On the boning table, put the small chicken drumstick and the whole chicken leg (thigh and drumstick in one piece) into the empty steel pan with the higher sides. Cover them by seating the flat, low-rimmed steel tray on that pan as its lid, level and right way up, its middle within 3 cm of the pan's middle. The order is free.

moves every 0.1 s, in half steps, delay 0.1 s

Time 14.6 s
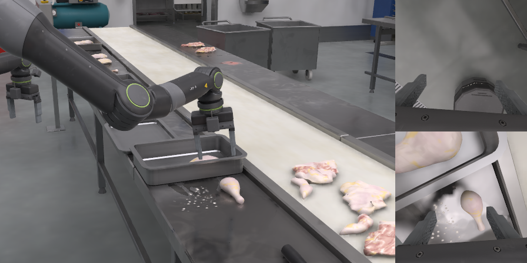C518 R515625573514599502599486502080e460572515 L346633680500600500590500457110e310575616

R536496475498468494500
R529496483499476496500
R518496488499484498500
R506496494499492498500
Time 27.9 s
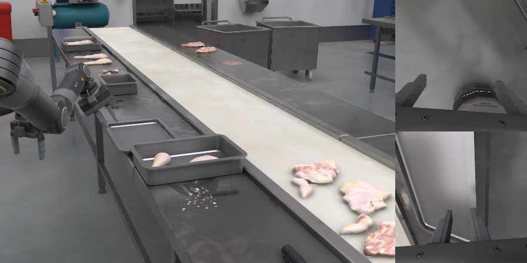C518 R426632668542586530418550471028e397599579 L346668680500600500590500457110e310610616

hold
hold
hold
R503516498
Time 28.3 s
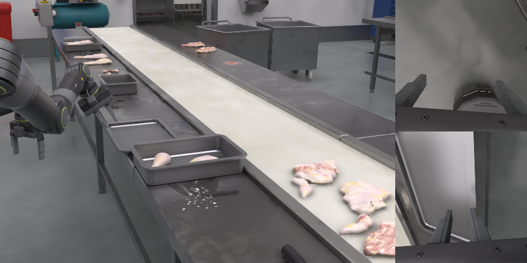C518 R426632668542586530418550471028e397598579 L346668680500600500590500457110e310610616

R503534498
R503544498499498498500
R504542499
R506534498 L501498497
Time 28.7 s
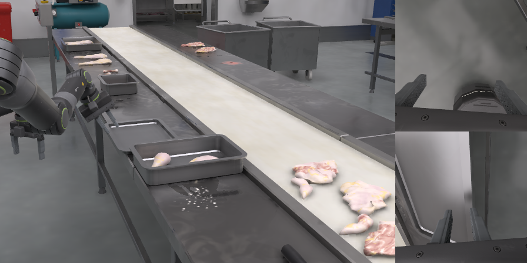C518 R426639668542586530419550471028e397599579 L346668680500600500590500457110e310610616

R505524497
R505522497
R502510499
R501502497
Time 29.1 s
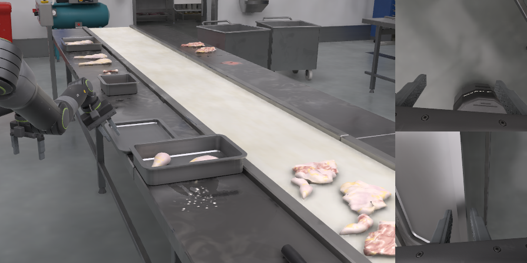C518 R427645669542586530419550470028e398599579 L346668680500600500590500457110e310610616

hold
R501496494500500500472
hold
R501498497
